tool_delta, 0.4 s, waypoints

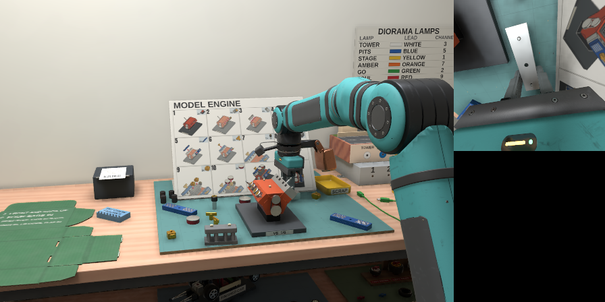R 176 444 1233, 0 100 0, -24 0 97, 30. Camera 473, 0 24 97, 100 1 0

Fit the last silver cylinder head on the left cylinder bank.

R524487375506479457491
